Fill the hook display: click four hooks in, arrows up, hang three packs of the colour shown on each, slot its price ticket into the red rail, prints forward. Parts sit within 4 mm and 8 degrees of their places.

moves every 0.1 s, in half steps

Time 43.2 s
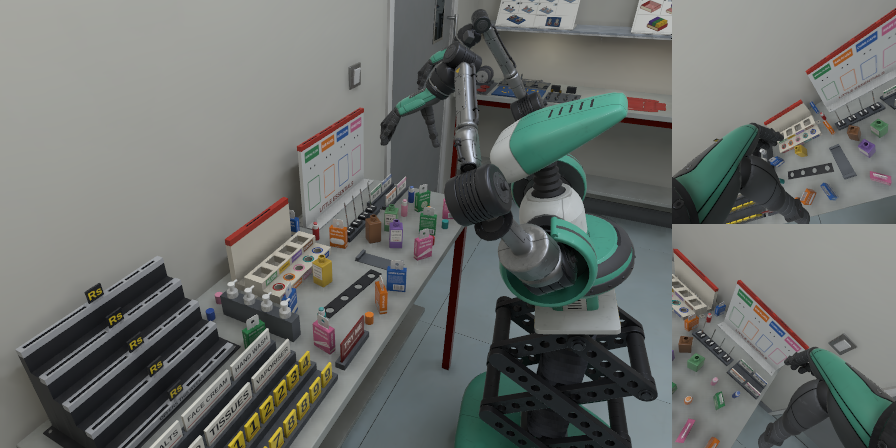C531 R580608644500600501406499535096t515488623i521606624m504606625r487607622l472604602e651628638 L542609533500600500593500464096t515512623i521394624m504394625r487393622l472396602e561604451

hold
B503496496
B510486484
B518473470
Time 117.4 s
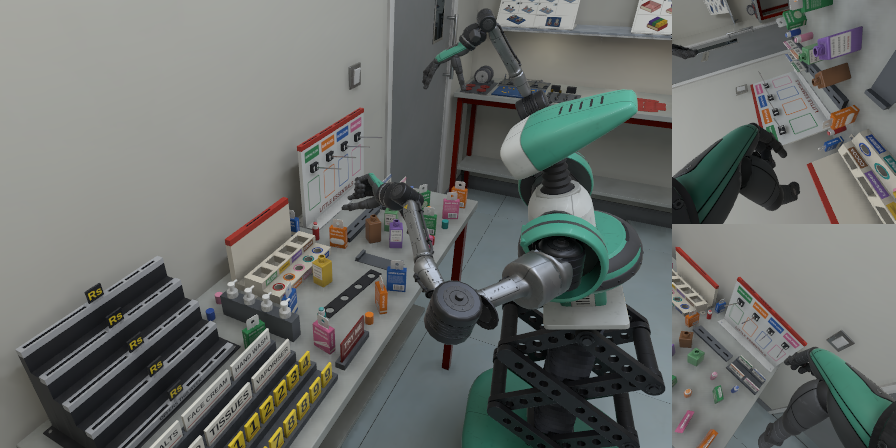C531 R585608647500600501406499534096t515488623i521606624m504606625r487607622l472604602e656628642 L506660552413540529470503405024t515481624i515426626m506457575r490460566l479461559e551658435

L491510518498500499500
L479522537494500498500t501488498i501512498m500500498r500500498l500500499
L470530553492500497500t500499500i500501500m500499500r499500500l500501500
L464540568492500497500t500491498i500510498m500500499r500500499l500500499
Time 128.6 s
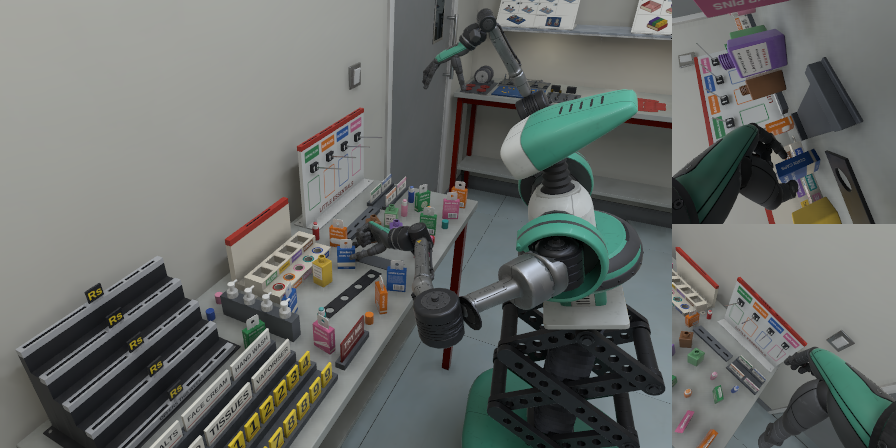C531 R585608647500600501406499534096t515488623i521606624m504606625r487607622l472604602e656628642 L508700551410544495504498400022t514479624i516428625m506455567r490457559l478460555e547671445

Lm500500506r500503504l501502503
Lm500501505r500501505l501501503
L503498500
L510496500r500500502l500500502
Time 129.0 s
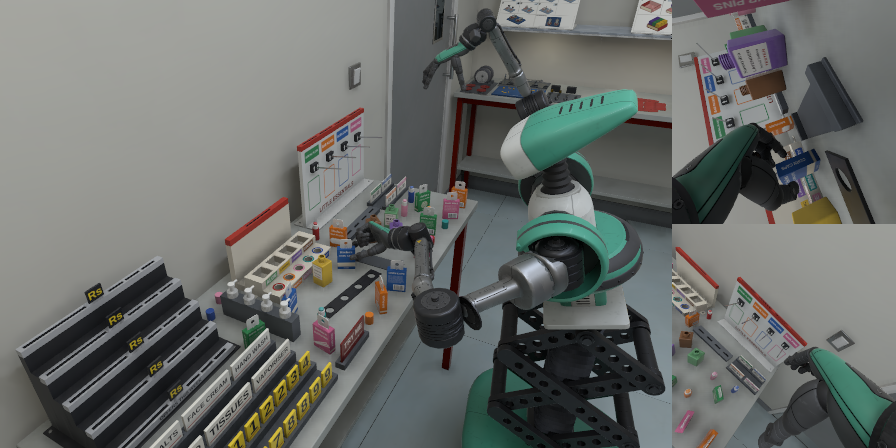C531 R585608647500600501406499534096t515488623i521606624m504606625r487607622l472604602e656628642 L508700551410544495504498400024t515480624i515426626m506456574r490460565l479461558e547671445

L522490501r500500501
L539480502r500500501l500500501
L554472501
L566468502
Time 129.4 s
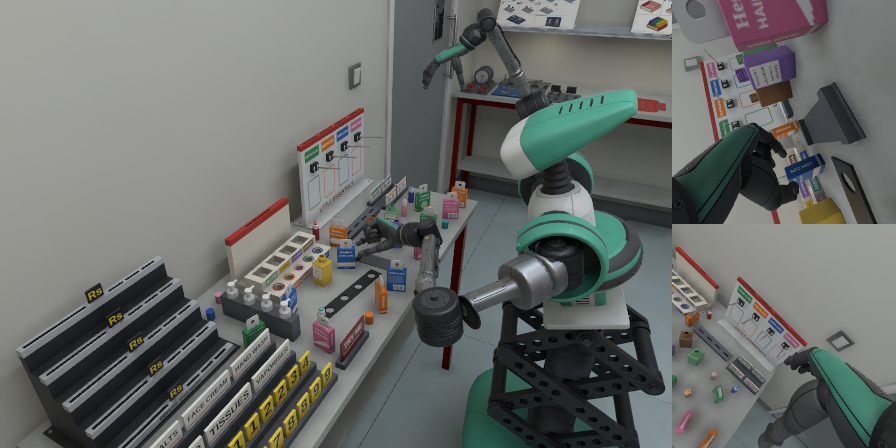C531 R585608647500600501406500534096t515488623i521606624m504606625r487607622l472604602e656628642 L515697551410544495504498400024t515480624i515426626m506457574r490460566l478461559e547671446

L563470503
L547476501
L530484500
hold
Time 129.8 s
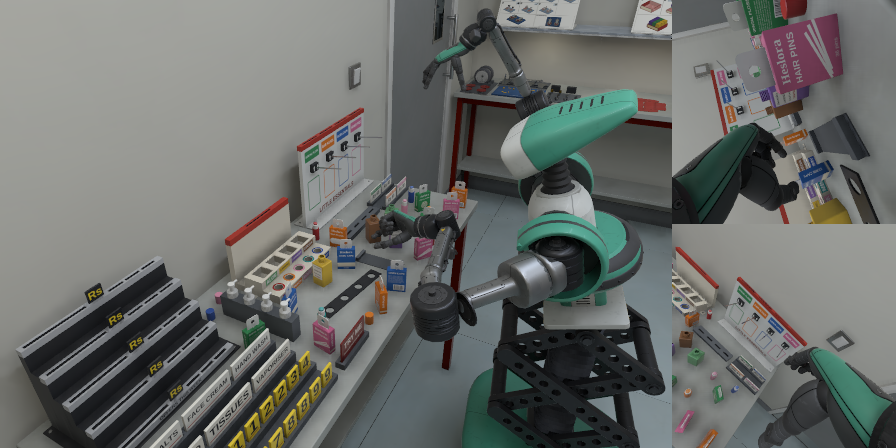C531 R585608647500600501406499534096t515488623i521606624m504606625r487607622l472604602e656628642 L526692552410544495504498400024t515480624i515426626m506457574r490460566l478461559e546670449

L504498501
L500500500
hold
hold
L500490500e497490500
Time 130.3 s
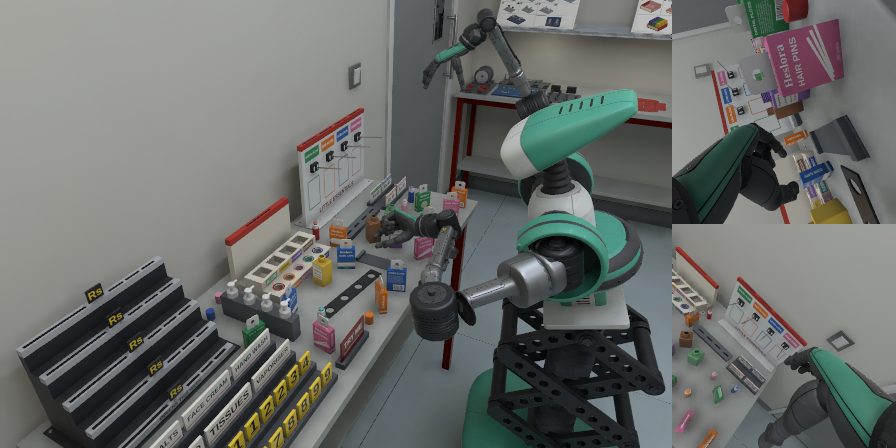C531 R585608647500600501406499534096t515488623i521606624m504606625r487607622l472604602e656628642 L526692552410544495504498400024t515480624i515426626m506457574r490460566l478461559e546670450

L500478500e497484500
L501460498e497478500
L499444494e498472496
L493436480501500498500e503468480
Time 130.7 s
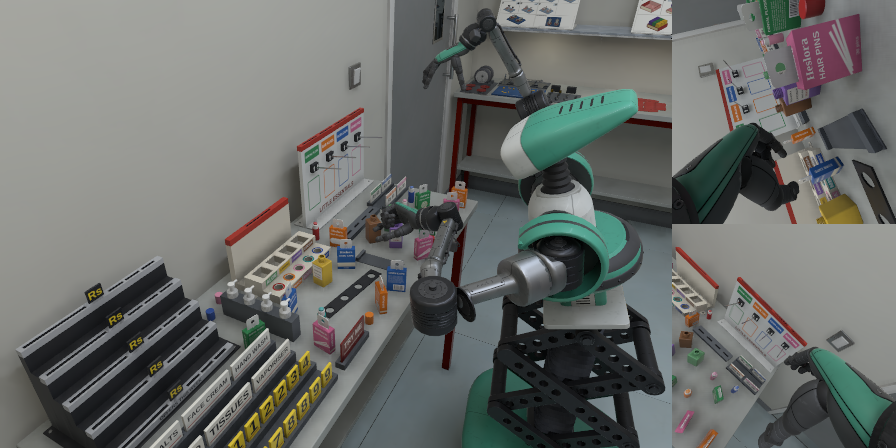C531 R585608647500600501406499534096t515488623i521606624m504606625r487607622l472604602e656628642 L526686552410544495504498400024t515480624i515426626m506457574r490460566l478461559e545666449

L485438461501500496500e511468456
L476448436500500493500e526472427
L469458419502500491500e541476406
L464466405500500490500
